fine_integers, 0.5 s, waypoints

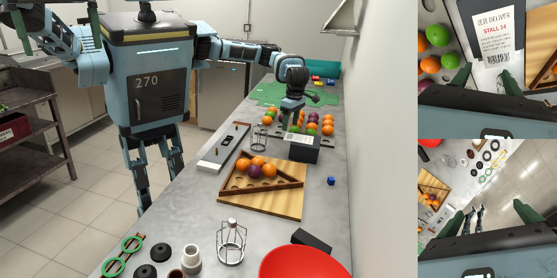R 529 -372 517, 9 0 -100, 0 -100 0, 110. L 453 419 114, 0 0 -100, 15 -99 -1, 66. Base. Camera 1134 -448 608, -73 49 -47, 56 83 0
52882,-37224,51743,-31357,-16,-1407,11000,45250,41851,11424,-31278,-2321,55,6634,0,0,0

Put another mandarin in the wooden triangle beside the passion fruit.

52890,-37231,51748,-31363,-15,-1404,11000,36707,57757,7977,-31404,1292,113,6634,-13,-15,1
